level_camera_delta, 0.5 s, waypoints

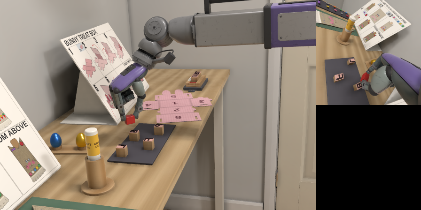R -97 334 936, 2 100 0, -91 1 -40, 3, tips 15 29 122, 16 63 122, 7 32 71, -8 28 65, -17 31 57. Base. Camera 418, -2 31 95, 100 6 0

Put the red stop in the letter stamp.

R555497631502521495497t501514496i502488497m500500499r500500499l500500500 B500500500
